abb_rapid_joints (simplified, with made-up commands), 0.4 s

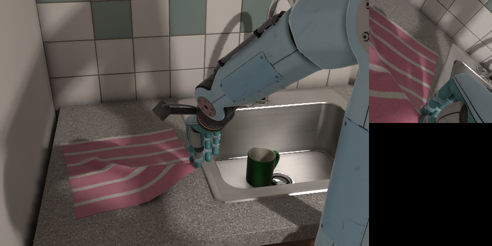R joints 81 -8 6 137 -25 17 36, 345 -459 235, 0 1 -100, 2 -100 -1, 0, tips 15 37 125, 20 50 126, 3 50 126, -12 47 122, -27 49 109. Torso joints 492. Camera 502 238 724, -16 -86 -49, -98 18 0
MoveAbsJ [80.8,-8.3,5.7,136.8,-25.1,17.2,35.7], v10, fine, tool0;
g_MoveTo 0.0;
Set_thumb [14.7,37.4,125.0];
Set_index [20.4,50.4,125.6];
Set_middle [3.4,50.0,125.8];
Set_ring [-12.5,47.4,122.0];
Set_little [-27.3,48.7,109.4];
Set_torso [491.7];

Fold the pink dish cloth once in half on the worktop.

MoveAbsJ [70.2,-5.0,-8.7,123.6,-3.6,24.8,4.4], v200, fine, tool0;
Set_thumb [16.3,51.7,120.2];
Set_index [20.1,42.8,122.5];
Set_middle [4.0,46.3,124.3];
Set_little [-27.2,48.7,109.4];
